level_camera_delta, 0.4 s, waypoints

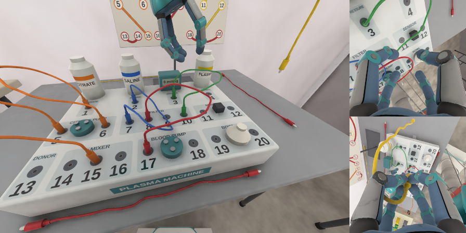R 231 -208 229, -11 96 26, -38 20 -90, 6, tips 0 -10 119, 10 0 120, 0 9 119, -9 0 119. L 34 59 291, 43 90 -8, 75 -31 59, 42, tips 0 28 123, 28 0 123, 0 -28 123, -28 0 123. Base. Head 0 41. Camera 1052, 0 66 75, 100 0 0

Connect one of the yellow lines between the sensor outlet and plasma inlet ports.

R459500478500517501494t500530473i460500453m500461455r539500457 L502499500t500500500i499500500m500501500r501500500 B500500500
